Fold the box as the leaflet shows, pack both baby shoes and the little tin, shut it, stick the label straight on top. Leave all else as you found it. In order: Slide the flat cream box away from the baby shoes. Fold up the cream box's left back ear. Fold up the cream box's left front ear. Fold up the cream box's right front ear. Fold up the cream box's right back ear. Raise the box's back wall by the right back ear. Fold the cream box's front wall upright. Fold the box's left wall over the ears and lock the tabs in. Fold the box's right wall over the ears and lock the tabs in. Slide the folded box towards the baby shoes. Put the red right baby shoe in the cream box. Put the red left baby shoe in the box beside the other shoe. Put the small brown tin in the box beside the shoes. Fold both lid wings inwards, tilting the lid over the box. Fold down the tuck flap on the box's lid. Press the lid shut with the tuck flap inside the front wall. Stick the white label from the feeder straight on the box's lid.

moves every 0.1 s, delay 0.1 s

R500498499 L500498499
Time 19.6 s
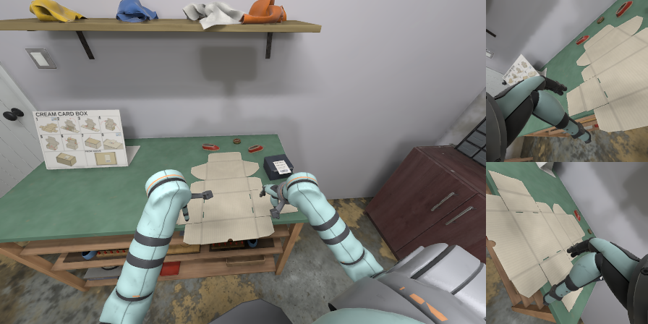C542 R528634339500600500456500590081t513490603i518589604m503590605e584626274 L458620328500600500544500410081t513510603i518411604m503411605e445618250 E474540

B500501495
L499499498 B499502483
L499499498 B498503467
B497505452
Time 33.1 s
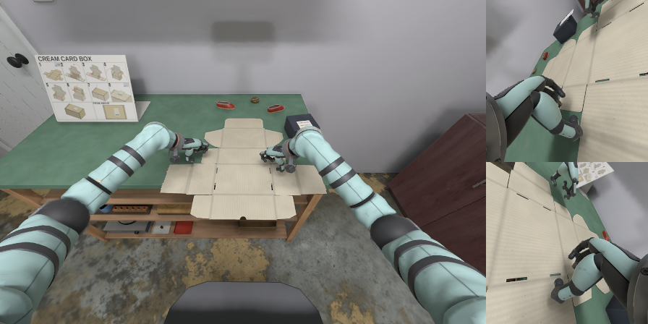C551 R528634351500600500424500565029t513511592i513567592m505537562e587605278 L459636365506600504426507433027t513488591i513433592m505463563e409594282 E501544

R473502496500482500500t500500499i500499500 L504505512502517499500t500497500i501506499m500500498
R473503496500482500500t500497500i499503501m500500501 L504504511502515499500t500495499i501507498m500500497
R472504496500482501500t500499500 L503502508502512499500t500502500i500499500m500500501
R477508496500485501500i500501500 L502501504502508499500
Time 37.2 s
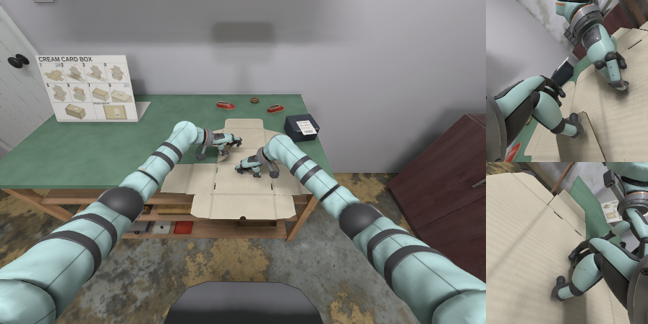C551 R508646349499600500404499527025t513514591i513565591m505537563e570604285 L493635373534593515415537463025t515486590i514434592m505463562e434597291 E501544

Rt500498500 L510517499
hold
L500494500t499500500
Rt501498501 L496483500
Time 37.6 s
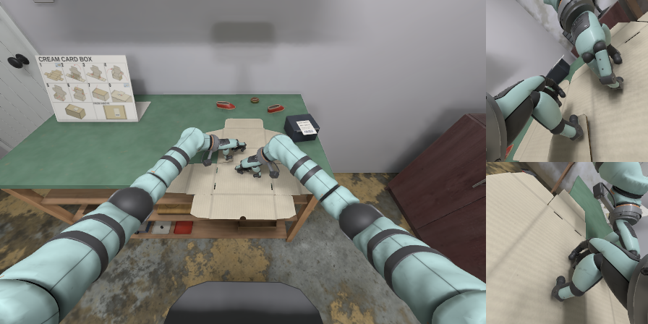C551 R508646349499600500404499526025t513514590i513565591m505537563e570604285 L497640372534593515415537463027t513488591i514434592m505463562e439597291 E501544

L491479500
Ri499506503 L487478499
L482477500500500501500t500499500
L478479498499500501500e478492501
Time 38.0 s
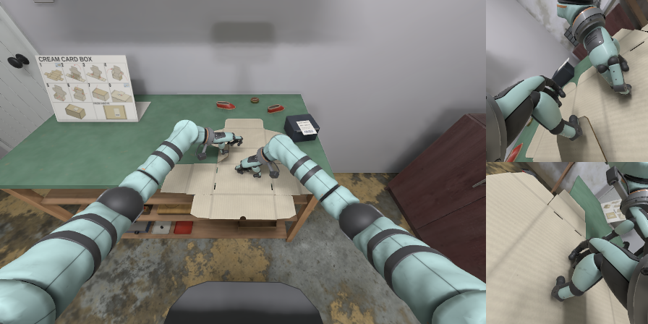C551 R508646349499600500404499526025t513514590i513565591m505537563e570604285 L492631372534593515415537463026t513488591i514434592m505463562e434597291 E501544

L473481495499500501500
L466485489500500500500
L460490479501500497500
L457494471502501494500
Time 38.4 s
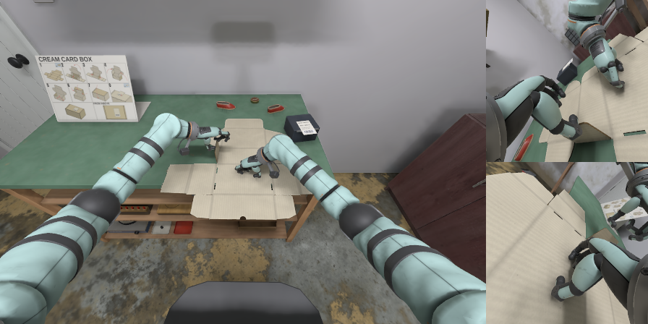C551 R508646349499600500404499526025t513514590i513565591m505537563e570604285 L479624369533593515415537463026t513487591i514434592m505463562e421595289 E501544

L459496466502501493500
L465499461502500493500
Rt500497500i498507502 L473503455503500492500
L480505451503501492500
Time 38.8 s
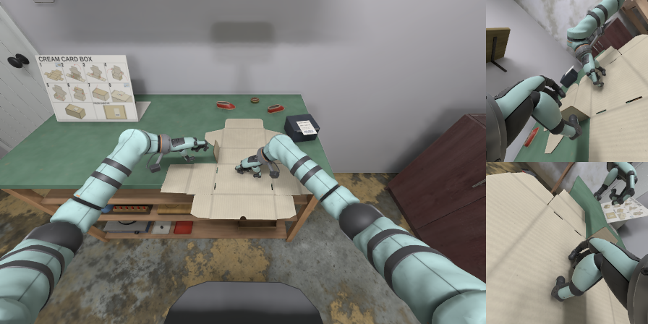C551 R508646349499600500404499526025t513513590i513565591m505537563e571604285 L463623353542589519419546464026t513487591i514434592m505463562e404602273 E501544

L484506449503501492500
L489511452503500491500
Rt501498501 L495519458503500490500
Rt501497501i499503502 L501523468503501492500
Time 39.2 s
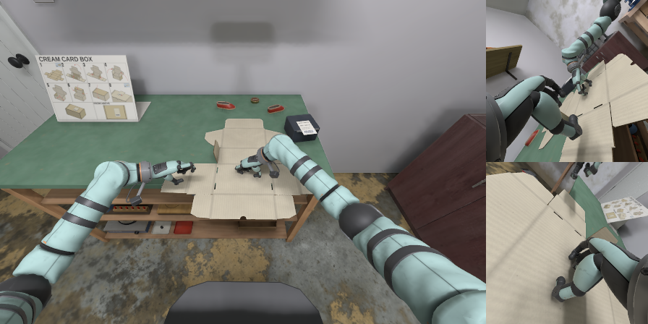C551 R508646350499600500404499526026t513513590i513566591m505537563e571604285 L457627332553582524425558467026t513487591i514434592m505463562e396610250 E501544

Rt500501500i500498500m500500499 L504521481502501494500
Rt501504499i501495499m500500497 L504514491501500497500
L502506497500500499500
Rt500503500i500497500m500500497
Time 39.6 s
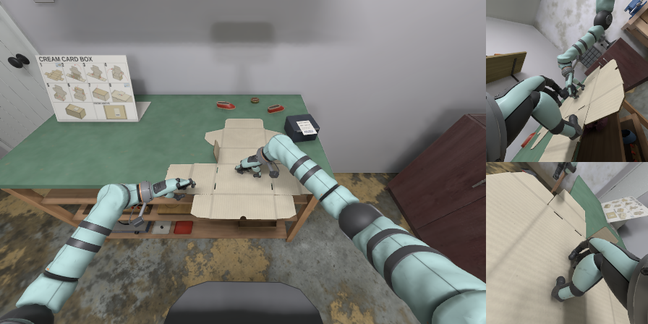C551 R508647350500600500404500527024t513514590i514563590m505537561e571604285 L458635324559577526430564469026t513487591i514434592m505463562e400617238 E501544

Ri500500501m500500497
Rt500500501i500501501
Ri500502501
Rm500500501
Rt500499501 L501499500
Rm500500502 L501499501
hold
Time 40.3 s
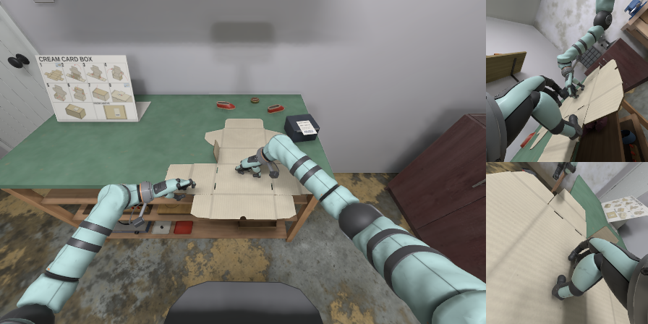C551 R508647350500600500404500527022t513515590i514562590m505537559e570604285 L458635325559577526430564469026t513487591i514434592m505463562e400617238 E501544

Rm500500502
hold
Ri499503502 L501500499
Rt500498501 L501506499501500499500
L502514499501500497500
Rm500500501 L503522499502500496500
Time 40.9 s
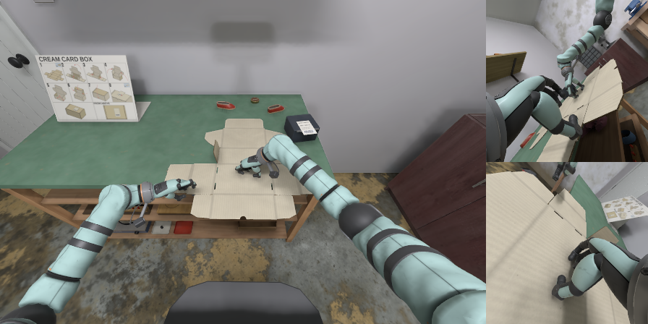C551 R508647350500600500404500527022t513515590i514562590m505537561e570604285 L458636325559576526430565470026t513487591i514434592m505463562e401618238 E501544

L505526499502500495500
L511520500501500496500
L518509500
L519496499500500502500
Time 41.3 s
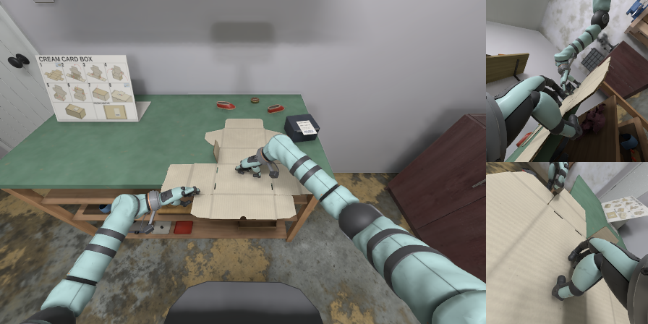C551 R508647350500600500404500527022t513515590i514562590m505537561e571604285 L461646325565571528435570471026t513487591i514434592m505463562e409622237 E501544

L516484499499500505500
L513477500497500508500
L512474501495500510500
L516475501495500511500t501499500
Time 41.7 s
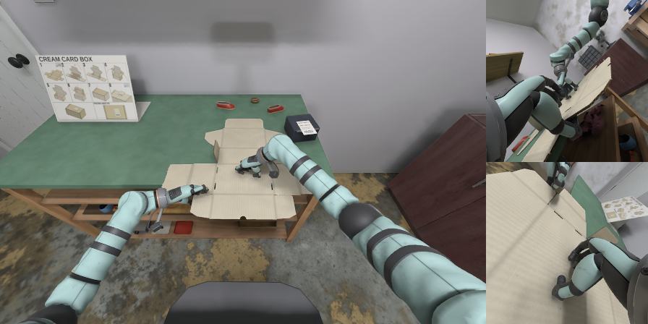C551 R508647350500600500404500527022t513515590i514562590m505537561e570604285 L468641324559576526430565470026t513487591i514434592m505463562e407621239 E501544

L520478500495500511500
L524483500495500511500t501499499
L526488500495500511500
L527494500495500511500
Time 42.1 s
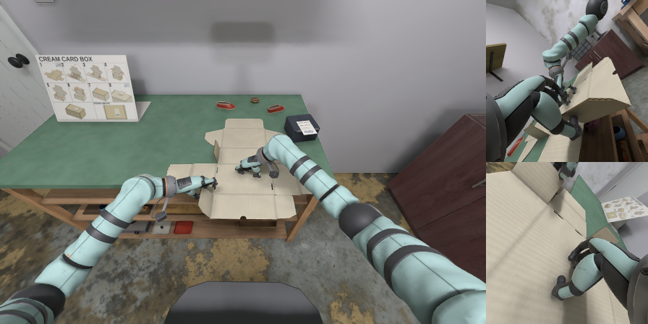C551 R508647350500600500404500527022t513515590i514562590m505537561e571604285 L476633325545587520420549465026t513488591i514434592m505463562e401615248 E501544

L528500500495500510500
L527505499496500508500t501499500
L525509499498500505500e520507512
L522514499499500503500t501499500e521510505
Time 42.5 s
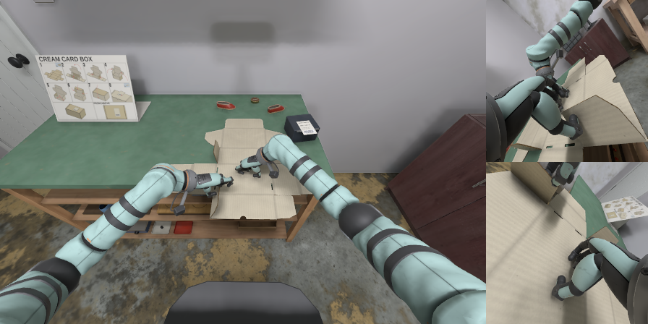C551 R508647350500600500404500527022t513515590i514562590m505537561e570604285 L487633324531594513414534462026t513487590i514434592m505463562e405613258 E501544

L518517499
L514517499
L508514500
L501502500
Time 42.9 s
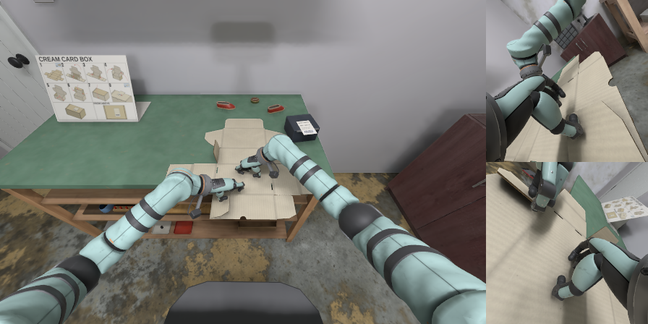C551 R508647350500600500404500527022t513515590i514562590m505537561e570604285 L495641324529595512413532462025t514486590i514434592m505463562e413617259 E501544

L496489499
L492480499
L490476500500500501500t499500500
L489473500
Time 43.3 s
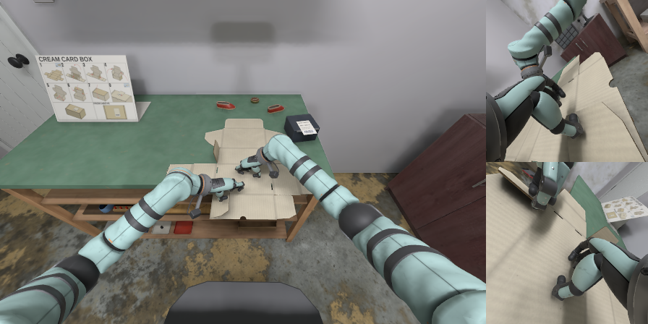C551 R508647350500600500404500526022t513515590i514562590m505537561e570604285 L493636324529595513413531462025t514486590i514434592m505463562e410615261 E501544

L488472501
L490477500e491491505
L493483500t500501500
L497490500
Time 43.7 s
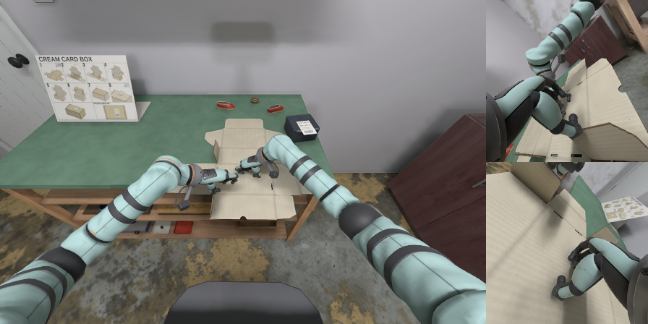C551 R508647350500600500404500526022t513515590i514562590m505537561e570604285 L489627324528595513413531462025t514486590i514434592m505463562e406611263 E501544

hold
hold
hold
hold
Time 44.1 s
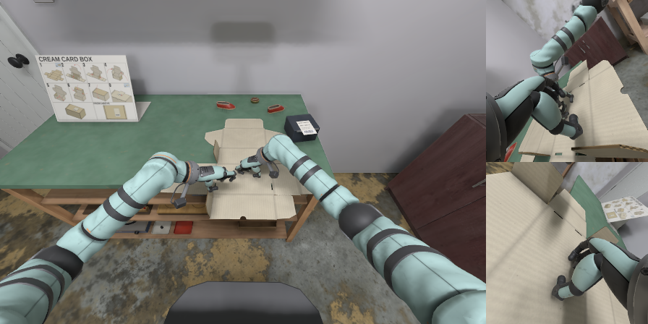C551 R508647350500600500404500526022t513515590i514562590m505537561e570604285 L488624324528595513413531462026t514487590i514434592m505463562e405610263 E501544

hold
Lt500500501i500499501
Lt501503507i500494508m500500510
Lt501510512i501486513m499492527
Lt499519512i502482511m498468540
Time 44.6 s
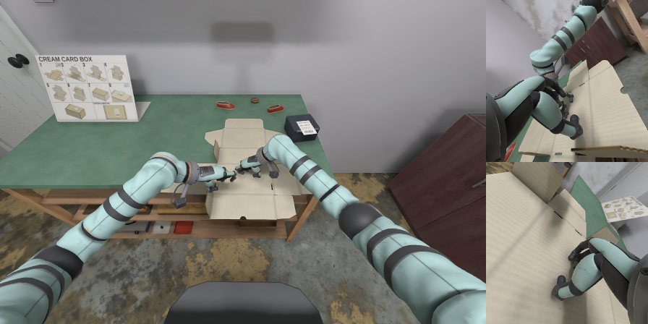C551 R508647350500600500404500527022t513515590i514562590m505537561e570604285 L488625324528595513413531462033t514490597i513427600m505463574e405610263 E501544

Lt499520507i504487505m499450532
Lm499455516
Lt499506499i503496499m500476502
Li501497499m500490499
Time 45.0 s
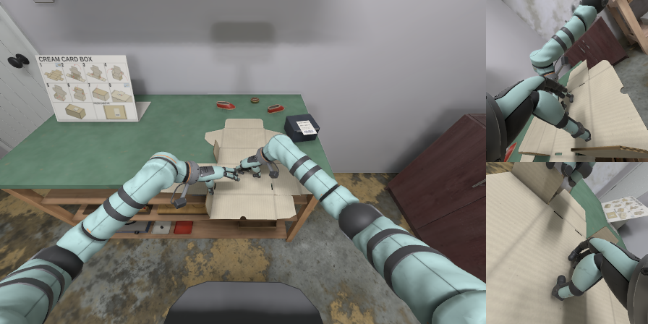C551 R508647350500600500404500526022t513515590i514562590m505537561e570604285 L488625324528595513413531462081t513509604i517414605m503416606e405610263 E501544

hold
Lt500501500
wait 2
R502495499
R504485498
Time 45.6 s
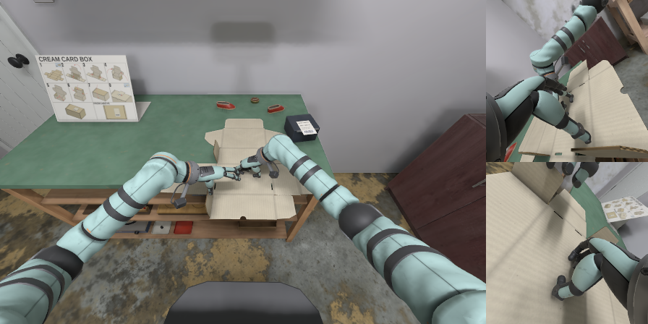C551 R508647350500600500404500527022t513515590i514562590m505537561e570604285 L488625324528595513413531462081t513511603i518411604m503410605e405610263 E501544

R511472495501501503500m500500501
R522466490503502507500 L501498499
R535474484504502512500e536514476 L506498505498499503500
R546486480505503516500e539521463 L512498513496497507500
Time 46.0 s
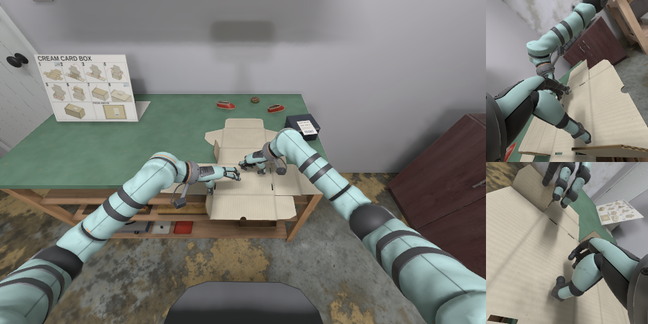C551 R513637347495600502404495528025t513514591i513565592m505537562e579604282 L488625324528595512413531462081t513511603i518411604m503410605e405610262 E501544

R551492479505504518500e538521456 L518498522495495510500
R549493478505503518500e532517454 L523499528494493513500
R544496476506503517500e524516453 L524504530493491513500
R538500475506504517500 L522510529494490512500
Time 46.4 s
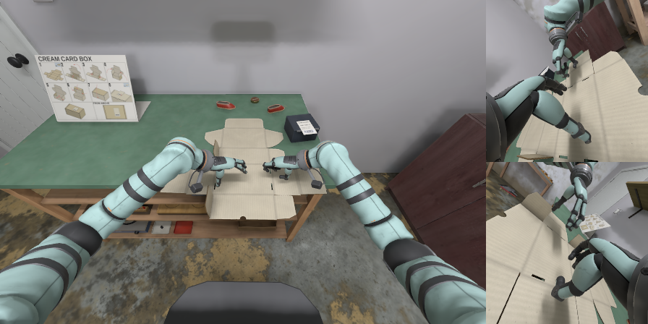C551 R532632339471595511410469531025t513514591i513565592m505537562e595613264 L494625334513599506412515454081t513511603i518411604m503410605e414605277 E501544

R530503473506504517500 L518518522496490508500
R524505472506504516500 L514525516499490504500
R518506475505504514500 L510528511500491501500
R512505481504503511500 L506526507500492500500
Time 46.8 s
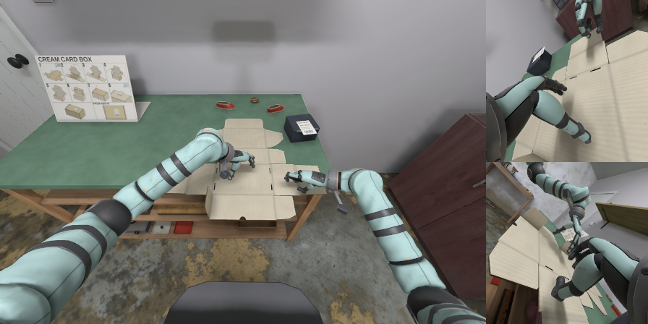C551 R545633328449583522423445532025t513514591i513565592m505537562e599620243 L502633344500600500419500441081t513511603i518411604m503410605e427602285 E501544

R505503490503502506500 L503521504501494500500
L501516502501497500500
L501511500
L500508499
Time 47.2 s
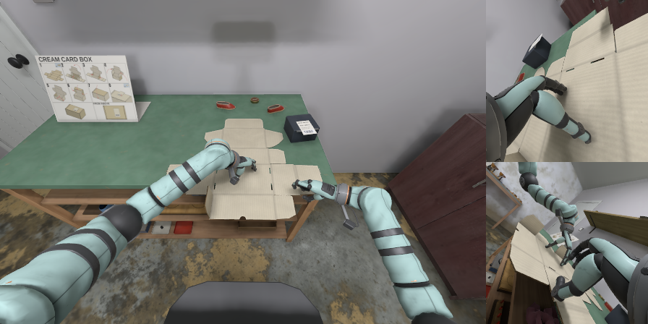C551 R549635323441576527431435532025t513514591i513565592m505537562e597623235 L505643347500600500425500434081t513511603i518411604m503411605e432605284 E501544

L499509499
hold
hold
hold
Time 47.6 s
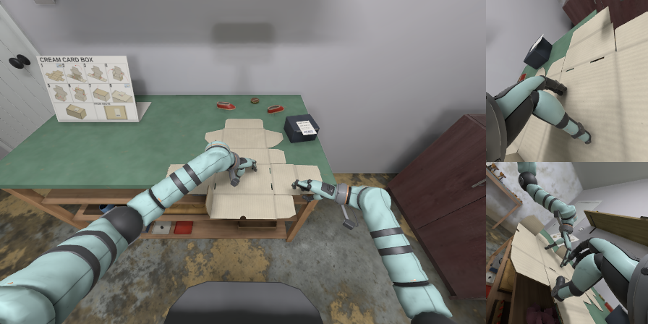C550 R549635324442576527430435532025t513514591i513565592m505537562e597623236 L505644348502600502425502434081t513511603i518411604m503411604e432606284 E501544

Lm501498502
R500499501
Lm501497502
R500499501 Lt500498500
hold
R500499501 Lm501497501
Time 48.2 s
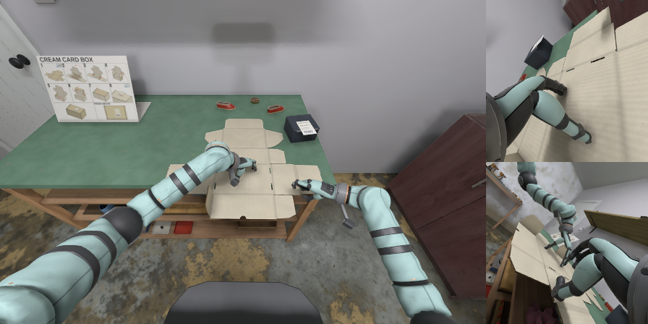C550 R549635324442576527430436532025t513514591i513565592m505537562e597623236 L505643348502600502425503434081t513511603i518411604m503411605e432606284 E501544

Lt500498501m501496501
hold
hold
Lm500496501
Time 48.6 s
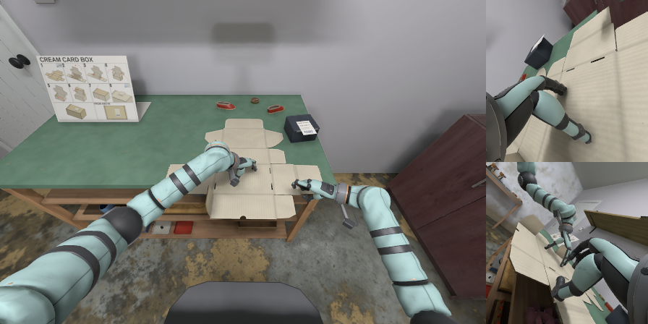C550 R549635324442576527430436532025t513514591i513565592m505537562e597623236 L505643348502600503425503434081t513511603i518411604m504411605e432606284 E501544

hold
R500504501500500501500 Lm500495501
R499511501500500502500
R498519500501500503500
R498526500502500505500
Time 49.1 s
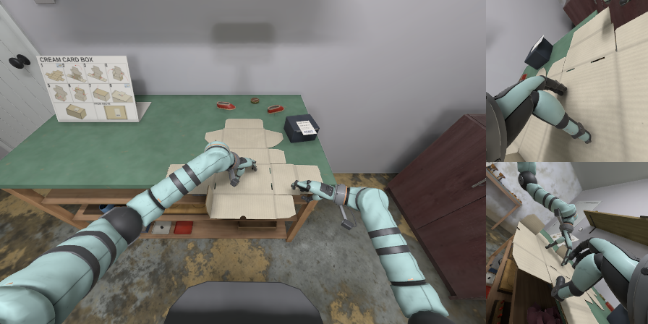C550 R548637325440575527431434532025t513514591i513565592m505537562e596623236 L505643348502600503425503434081t513510603i518411604m503411606e432606284 E501544

R492524500502500504500
R484515501501500502500 Lm501494499
R482502501500500500500
R484489501499500497500
